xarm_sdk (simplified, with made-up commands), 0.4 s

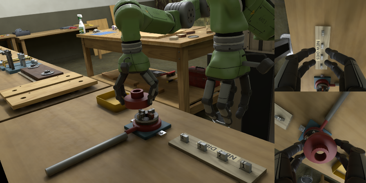R 538 -35 100, 0 1 -100, 65 -76 0, 69, tips 19 -43 146, 18 43 146, -18 43 146, -18 -43 146. L 487 259 128, 0 0 -100, 100 7 0, 24, tips 18 20 147, 18 -20 147, -18 -20 147, -18 20 146. Base. Camera 927 588 389, -50 -80 -34, -82 56 -10
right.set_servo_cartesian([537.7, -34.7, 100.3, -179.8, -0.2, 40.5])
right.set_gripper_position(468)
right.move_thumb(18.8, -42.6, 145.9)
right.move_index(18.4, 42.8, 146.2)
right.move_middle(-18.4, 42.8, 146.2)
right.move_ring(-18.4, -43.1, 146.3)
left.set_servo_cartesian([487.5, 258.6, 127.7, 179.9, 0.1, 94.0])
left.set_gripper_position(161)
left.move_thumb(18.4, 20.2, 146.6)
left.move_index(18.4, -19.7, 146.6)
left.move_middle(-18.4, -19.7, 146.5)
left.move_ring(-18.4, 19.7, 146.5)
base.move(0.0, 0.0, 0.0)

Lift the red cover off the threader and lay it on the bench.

right.set_servo_cartesian([583.4, -122.4, 93.5, -179.7, 0.0, 6.6])
right.set_gripper_position(368)
right.move_thumb(18.2, -1.7, 133.3)
right.move_index(18.4, -15.8, 120.8)
right.move_middle(-18.4, -16.3, 120.2)
right.move_ring(-18.4, 15.9, 120.4)
left.set_servo_cartesian([488.1, 257.8, 127.6, 179.9, 0.0, 94.0])
left.set_gripper_position(162)
left.move_thumb(18.4, 19.6, 147.1)
left.move_index(18.4, -19.8, 146.9)
left.move_middle(-18.4, -19.7, 146.6)
left.move_ring(-18.4, 19.7, 146.6)
base.move(-0.1, 0.0, 0.0)
